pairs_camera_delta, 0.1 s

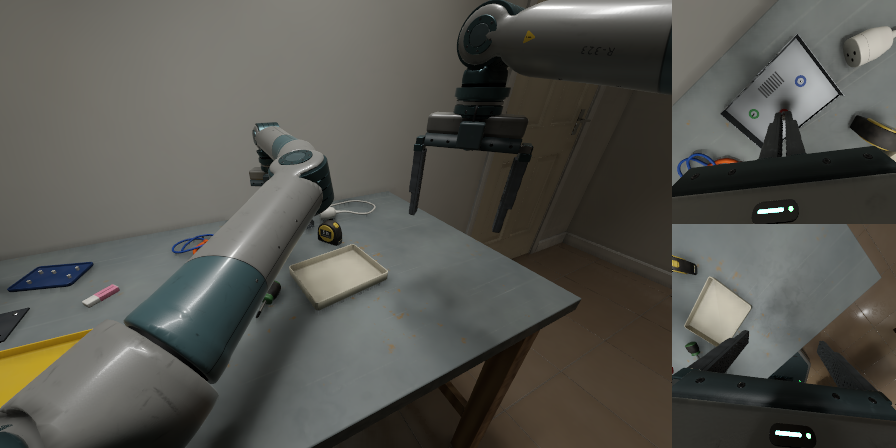R 209 -16 459, 0 88 47, 87 22 -43, 128. L -187 -16 837, 1 89 46, 100 3 -8, 7. Base. Camera 1199, 0 -88 -47

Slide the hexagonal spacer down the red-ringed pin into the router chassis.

R: rotation rx=+0.1 ry=+0.0 rz=+0.0 | L: position x=+0 y=+7 z=+0 rotation rx=-0.1 ry=+0.0 rz=+0.1 grip=-7 | base forward=+0 left=+0 turn_left=+0.0
